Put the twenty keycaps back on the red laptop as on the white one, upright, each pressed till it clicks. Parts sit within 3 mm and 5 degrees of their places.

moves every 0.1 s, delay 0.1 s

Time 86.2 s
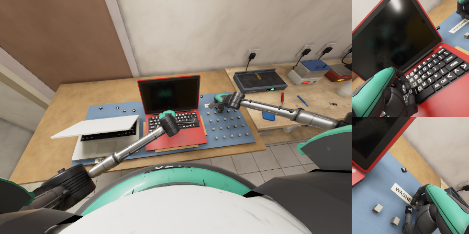C557 R564650362512599502486500599011t518528607i517566608m506543574r490540566l479539560e609562278 L496641328500600500511500401005t518467606i518440608m506456565r490459558l478459552e426596256 E493558

hold
L499502502500497500500
L497506504500493500500
L497508504500493500500
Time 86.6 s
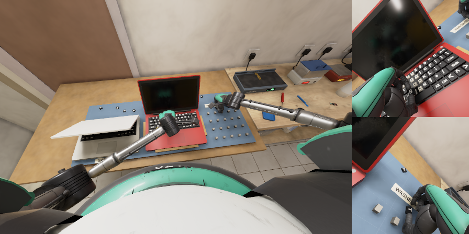C557 R564650362512599502486500599011t517528606i517566608m506543574r490540566l479539560e609562278 L495642329500600500513500401005t518467606i518440608m506456565r490459558l479459552e426596255 E493558

L499507502
Rt500500501 L500504500500499500500
hold
hold
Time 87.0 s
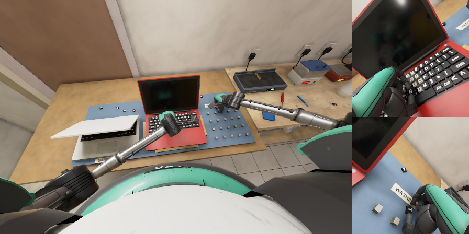C557 R564650362512599502486500599011t517528606i517566608m506543574r490540566l479539560e609562278 L495644329500600500518500402005t518467606i518440608m506456565r490459558l478459552e428597255 E493558

Rt500501500i500499500 Lt499497499r500499499
Rt500505500i501495500 L500499500t500499499i500502499
Lt500501500i500499500r500501500
Ri501495500 Lr500501501
Ri500495500 Lt500502500i500498500
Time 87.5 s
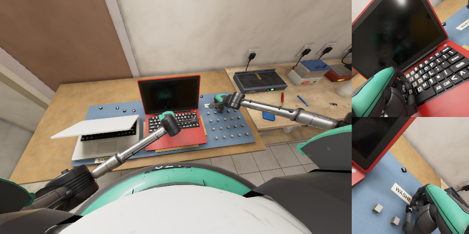C557 R564650362512599502486500599006t518532607i518562608m506543574r490540566l479539560e609562278 L495644329500600500518500402005t518467606i518439608m506456565r490458557l478459552e428597255 E493558

Ri500495500 Lt500503500i500497500
Rt500498499i500499499 L500498499499500499500t500506501i499494500m500500502r500500502l500501502
Rt500501498i501498498m500500498r500500498l500500498 L501497497499500498500t499510500i499490500m500501505r500502503l500500503
Rt500501498i500499498m500500497r500500497 L502496493498500496500t498512501i498488500m500500506r500501506l500501503
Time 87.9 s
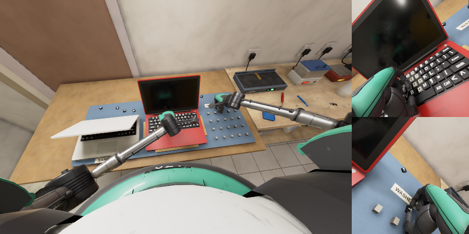C557 R564650362512599502486500599005t518532607i518559608m506543574r490540566l479539560e609562278 L495644329500600500518500402010t518471606i518436608m506456565r490459558l478459552e428597255 E493558

Rt500503499i500498499m500500497l500500497 L504496489496500494500t498508500m500500506l501502503
Rm500500497r500500497 L504496487495500493500t499504500m500500505l501502503
R500499500m500500497l501501498 L504498487495499493500r500500502l501501503e494500494
R500495500i501497499r500501498 L503500488496499494500
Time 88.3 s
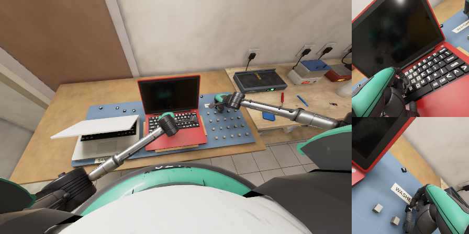C557 R564650362512599502486500599004t518532606i518560608m506544571r490540563l478539557e609562278 L496642325507600495518494402027t516482607i516424608m506456572r490460564l479461557e427597253 E493558

R499491499500499500500 L503501491497500495500r500499501
R496488496500497500500e505490500 L502502495498500497500r500499501l500500501
R492487492500493500500 L500503499
R488485488500489500500 L500507500
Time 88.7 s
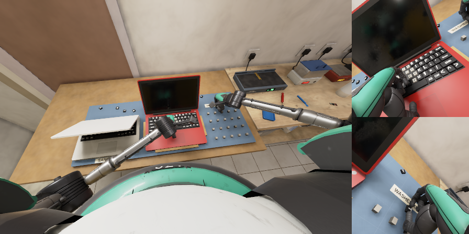C557 R564648362512599502485500599004t518532606i519560608m506544569r490541561l479540555e611560278 L498643321514599491518489402027t516482606i516424608m506456574r490460566l479461558e425597251 E493558

R484484485500487500500 L500512500
R482484483500485500500 L500516499
R481486482499484500500 L500519498
R481489482499484500500 L500518496i499496504
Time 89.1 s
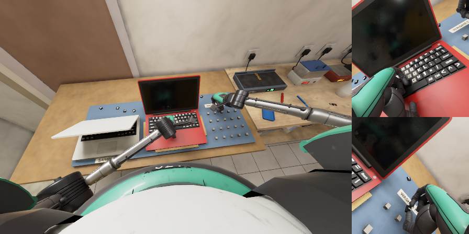C557 R558641356512599505468499595004t518532606i519560608m506544569r490541561l479540555e614556276 L498645323515599493518490402026t516482606i517427604m506456574r490460566l479462559e426598251 E493558

R480491484499484500500 L501513496i499495506
R479494485500484500500 L501500495i498494507
R478495486500483500500 L499487497496500501500i498494508
R477496487500483500500 L489481502497495501500i498494506
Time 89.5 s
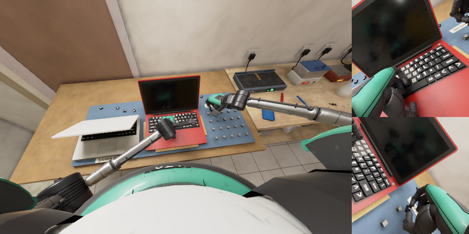C557 R549637349511599507447500585004t518532606i519560608m506544569r490541561l479540555e616553275 L498645323515599493519491402026t516482606i517425605m506456574r490460566l479462559e425598250 E493558

R474495489499484501500 L477479509499490502500i500498502
R473498490499484500500 L464480513499484503500i501502498e492497505
R471498492500484500500 L456479517500480503500i501504497e491496506
R471500493500484500500 L451481520500477504500
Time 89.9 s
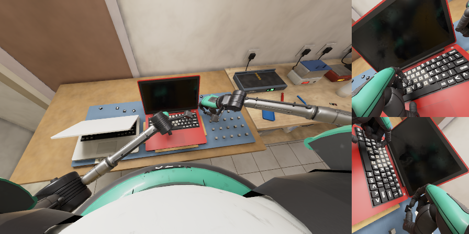C557 R539636344509599509429500570004t518532606i519560608m506544569r490541561l479540555e614553277 L489638325513599493531489406029t516482606i516421610m506456574r490460566l479462559e423597251 E493558

R471499495500484500500 L450482521500476504500
R472500495500484500500 L450485522499476505500
R471500496500484500500 L450486523499477505500
R471500495499485500500 L451488525499477505500
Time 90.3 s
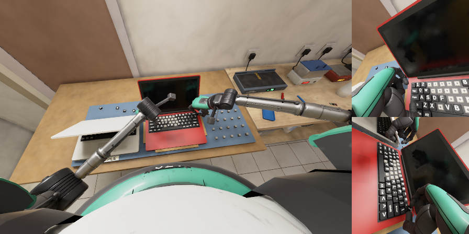C557 R528635342507599511415500552004t518532606i519560608m506544569r490541561l479540555e610555282 L469631333510599496560491421027t516482606i516424608m506456574r490460566l479462559e421596253 E493558

R471501496499485500500e485501518 L451489527499477505500e500492521
R471501496500484500500e484500518 L452491529498477505500e501490524
R471501497500484501500 L451494530498477504500e503488526
R470501496500485501500 L451500529498478504500e505488525
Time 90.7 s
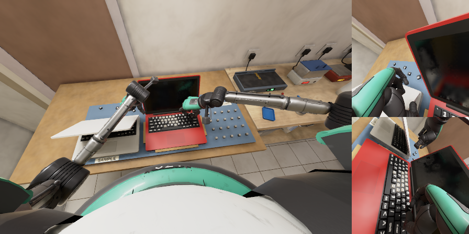C557 R517636340505599511406501535004t518532606i519560608m506544569r490541561l479540555e604556289 L452627343505600496580494441027t516482606i516424608m506456574r490460566l479462559e422592261 E493558

R471503496500485500500 L451506527498478504500e505487525
R471504497500484500500 L453517524497479504500e506487524
R471505498500485500500 L454526520497481503500e507486523
R473507500500486500500 L458533516497483503500e508486522
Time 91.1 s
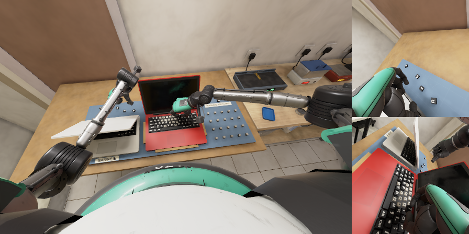C557 R504637339501599512401500511004t518532606i519560608m506544569r490541561l479540555e596558296 L430629355501600493596497472027t516482606i516424608m506456574r490460566l479462559e424587271 E493558

R475507501500487500500 L464535514498485503500
R480508501500490500500 L473533511499488502500
R485506501500492500500 L481526508499491501500
R492504500 L490514504500495501500
